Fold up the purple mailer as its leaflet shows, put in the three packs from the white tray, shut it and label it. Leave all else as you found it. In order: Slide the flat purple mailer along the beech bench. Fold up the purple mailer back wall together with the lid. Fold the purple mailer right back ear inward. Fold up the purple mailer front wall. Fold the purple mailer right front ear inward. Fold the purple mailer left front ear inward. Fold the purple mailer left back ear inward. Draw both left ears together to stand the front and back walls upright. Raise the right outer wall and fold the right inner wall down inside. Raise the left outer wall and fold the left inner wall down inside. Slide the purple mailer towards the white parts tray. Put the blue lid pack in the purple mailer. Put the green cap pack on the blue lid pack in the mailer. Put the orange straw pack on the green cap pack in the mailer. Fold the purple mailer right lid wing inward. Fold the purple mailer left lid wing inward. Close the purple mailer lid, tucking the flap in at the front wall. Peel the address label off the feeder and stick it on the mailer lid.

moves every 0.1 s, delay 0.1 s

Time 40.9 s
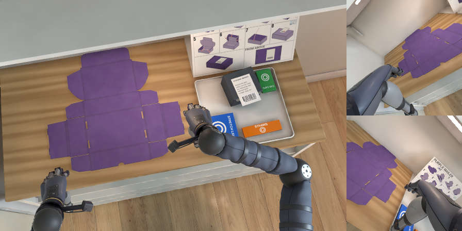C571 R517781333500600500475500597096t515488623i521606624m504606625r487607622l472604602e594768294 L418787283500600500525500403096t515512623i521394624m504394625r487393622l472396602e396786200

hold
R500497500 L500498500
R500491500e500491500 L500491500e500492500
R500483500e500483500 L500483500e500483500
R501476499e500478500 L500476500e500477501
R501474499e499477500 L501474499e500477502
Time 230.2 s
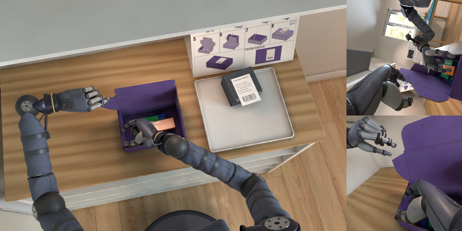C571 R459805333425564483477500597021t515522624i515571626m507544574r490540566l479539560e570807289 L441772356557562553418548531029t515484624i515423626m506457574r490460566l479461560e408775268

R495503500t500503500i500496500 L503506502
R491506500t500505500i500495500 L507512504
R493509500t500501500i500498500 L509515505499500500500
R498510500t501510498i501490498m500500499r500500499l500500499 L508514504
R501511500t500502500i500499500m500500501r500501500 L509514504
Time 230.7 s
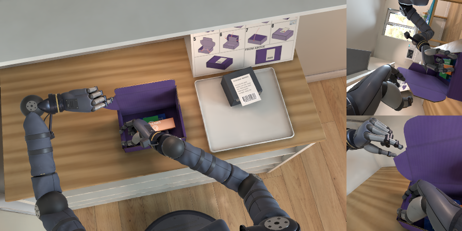C571 R457808333425564483477500597015t516525624i515568626m507544574r490540566l479539560e568808288 L443777357557563553418549531029t515484624i515423626m506457574r490460566l479461560e410777269

R501512500t499507498i501492498m500500499r500500499 L508513503499498500500
Rt498511497i501488496m500500497r500500497l501500497 L505509501498492500500
R501510500499500498500t498512496i501488496r500500497 L504503498496485500500
Rt497508498i500490497m500500497r500500497 L503500495495482500500
Rt497502500i499496499m500500497r500500497l501500497 L504499494496482499500
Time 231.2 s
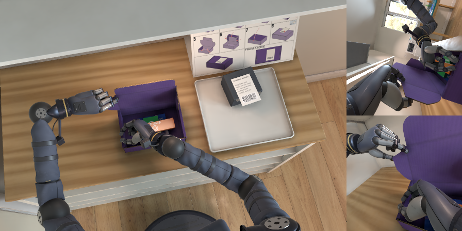C571 R456809333424563483477499597000t519537621i517557623m507544571r490540563l479539557e568808287 L446781357549565558415549516029t515484624i515423626m506457574r490460566l479461560e410783264

Rt497497502i499501501m500500497 L504499495496482497500
Rt497495502i499504502m500500497r500500497 L503499495495482495500t501499500
Rt497493502i499506502m500500497r500501498l500501499 L503499496495482495500i500500499e491508477
Rt497492502i498507502m500500499 L504499496495483495500t502498500
Ri498508502m500500501r500501500l499501500 L505499496494483494500
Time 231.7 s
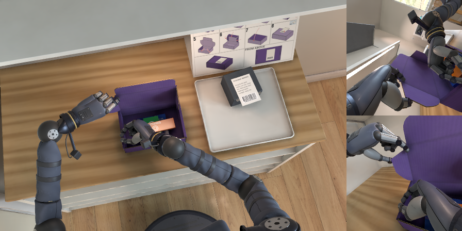C571 R456809333424563483477499597000t519538622i517556623m507544566r490540559l479540554e568808288 L448781355532568565418554484030t514485624i515423625m506457574r490460566l479461560e406789251

Rt496493502m500500503r500501502l500500502 L505499496494483493500
Ri498508502m500500503 L505499496495483492500
Rt496494501m500500503r500500503l500500503 L506499497495483492500t503498500
Rl500500502 L506499498494484491500t503498500i499498500
Ri498508503m499500502r499499502 L506499498494486489500i499498501
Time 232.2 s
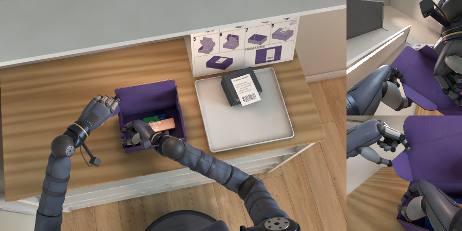C571 R456809333424563483477499597002t519533623i517557623m507544570r491541562l479540556e568809288 L450780353521571567435561455029t514484624i515424625m506457574r490460566l479461560e404792243

L505499499494489486500t503497500
Rm500500502r500500501l501500501 L505499499495491484500i499498501
Rr500500501 L505500499499493483500
Ri498509502 L504500499503494483500i500498500
L502501498506495483500t504497500
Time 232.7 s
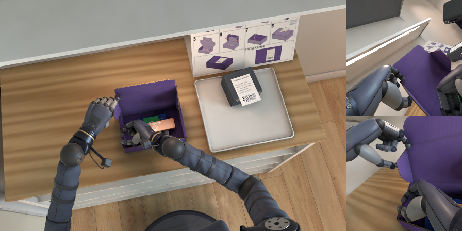C571 R456809333424563483477499597003t518532623i517556623m507543572r490540564l479540558e568809288 L453779351529569567462572442029t514484624i514422626m506457574r490460566l479461560e409798239

L500501498508495483500i501500500
L498501498509495484500
L498502498509495484500i500501500
Rr500500501 L497503499506493484500
L496503501503491484500
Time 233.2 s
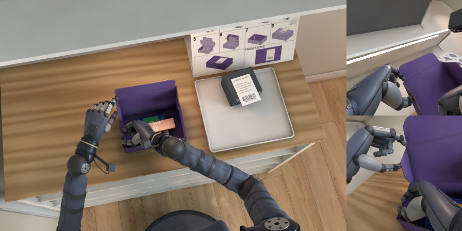C571 R456809332424563483477499597003t518532623i517557623m507544572r490540564l479540558e568809288 L452779350539547579490587452029t515483624i515422626m506457574r490460566l479461560e416806230

L497502502498491484500
L497503503494492484500
L497504504489494486500
L498505505486497488500e533507514
L498505506484500489500t502499500e509499516
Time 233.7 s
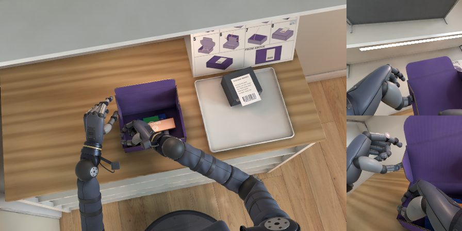C571 R456809332424563483477499597003t518532623i517557623m507544572r490540565l479540558e568809288 L450779351540544580520581445028t515482624i515422626m506457574r490460566l479461560e438816229

L498505507483503490500t502500501e492494517
L498504508483506491500t502502501
L499504507483507492500
L499505507484507491500t501503500
L500505506486508491500t501503500
